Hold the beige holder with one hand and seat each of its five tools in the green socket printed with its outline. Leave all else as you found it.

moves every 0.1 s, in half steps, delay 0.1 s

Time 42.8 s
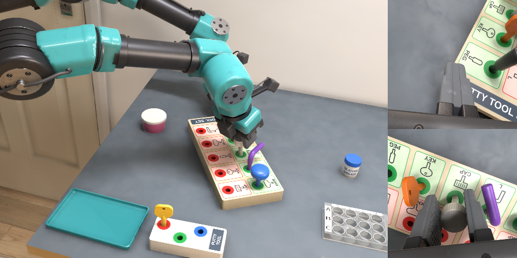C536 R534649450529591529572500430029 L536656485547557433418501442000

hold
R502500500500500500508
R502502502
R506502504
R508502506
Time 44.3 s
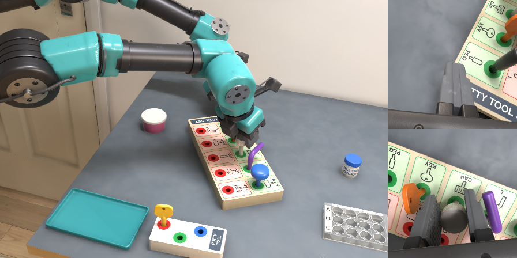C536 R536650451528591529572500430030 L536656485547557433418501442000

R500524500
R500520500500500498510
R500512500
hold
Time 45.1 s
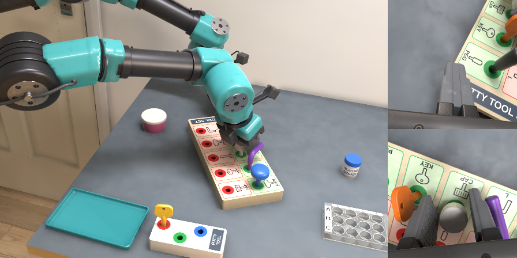C536 R536655451529591529572500430039 L536656485547557433418501442000

R500480500 L500488498
R502456500 L500462498
R500428500 L500428500
R498412500500500502540 L498412500500500500540
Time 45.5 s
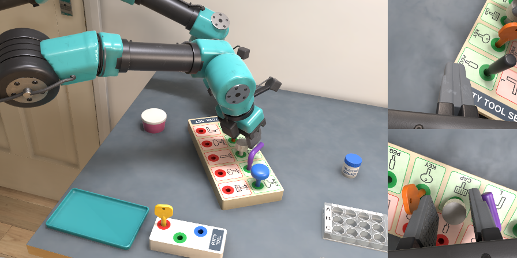C536 R536648451529591529572500430039 L536650485547558433418500442000

R496400492500500500540 L488400500498500500540
R490408482500500500540 L476404501500500500540
R483424472500500498540 L458430503500502502540
R477446463500500496536 L444456501500506504540
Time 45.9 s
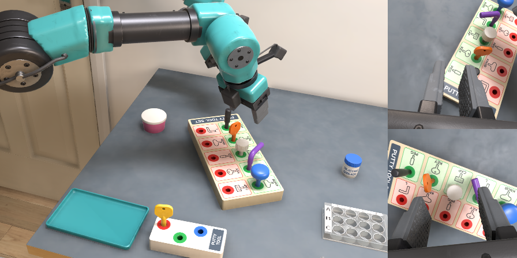C536 R535627448529591529571500430062 L532629485547557433418500442025

R473454459502500496500 L434466502500506504540
R475462461 L418466502500508504540
R481470469500498498500 L410466506500508504540
R488484482 L422472504500506502538
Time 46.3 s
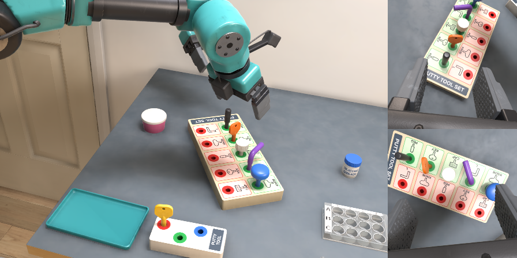C536 R529618440531590530572498430094 L516622486542558431416498446061

L446480503500506502500
L472492501
hold
hold
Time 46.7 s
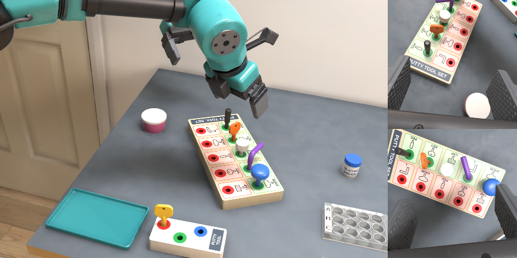C536 R528617439531590530572498431094 L505618487540559430414497449094

R500500500 L500500500
hold
hold
hold
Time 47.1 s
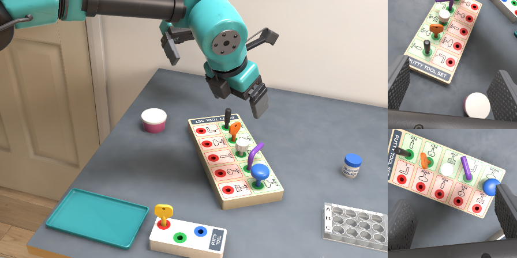C536 R528617439531590530572498431094 L505618487540559430414497449094

hold
hold
hold
hold
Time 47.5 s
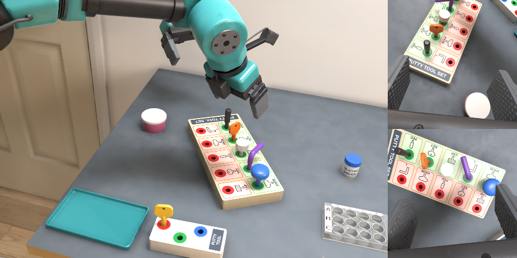C536 R528617439531590530572498431094 L505618487540559429414497449094

done
